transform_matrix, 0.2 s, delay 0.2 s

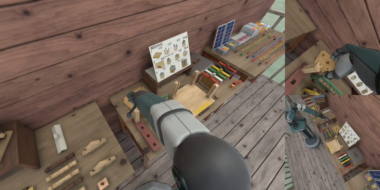R 68 640 249, 21 5 -98, -26 97 0, 50, tips 15 14 124, 22 79 126, 4 79 125. Base. Head 70 53. Camera -34 243 873, 21 57 -79, 94 -35 0
matrix: -0.943 -0.259 0.209 0.068 -0.254 0.966 0.053 0.640 -0.215 -0.003 -0.977 0.249; gripper: 0.050; thumb: 0.015 0.014 0.124; index: 0.022 0.079 0.126; middle: 0.004 0.079 0.125
base: 0.000 0.000 0.000
head: 1.217 0.919

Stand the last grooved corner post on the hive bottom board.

matrix: -0.947 -0.251 0.201 0.069 -0.246 0.968 0.052 0.641 -0.208 0.000 -0.978 0.186; thumb: 0.016 0.014 0.124; index: 0.022 0.080 0.126
